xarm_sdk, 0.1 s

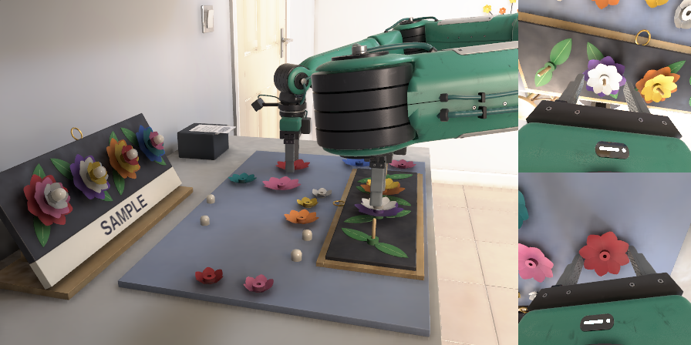R 665 -237 30, -1 1 -100, 9 -100 -1, 80. L 435 49 78, 0 1 -100, -1 -100 -1, 71. Base. Camera 390 943 418, 28 -90 -33, -96 -29 -2
right.set_servo_cartesian([665.0, -236.7, 29.6, -179.3, 0.3, 5.4])
right.set_gripper_position(622)
left.set_servo_cartesian([435.5, 48.8, 78.4, -179.6, 0.2, -0.4])
left.set_gripper_position(552)
base.move(0.0, 0.0, 0.0)

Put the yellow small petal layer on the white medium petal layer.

right.set_servo_cartesian([665.0, -236.8, 29.4, -179.3, 0.3, 5.4])
right.set_gripper_position(608)
left.set_servo_cartesian([464.7, 37.5, 94.6, -179.6, 0.2, -0.9])
left.set_gripper_position(413)
base.move(0.0, -0.1, 0.0)
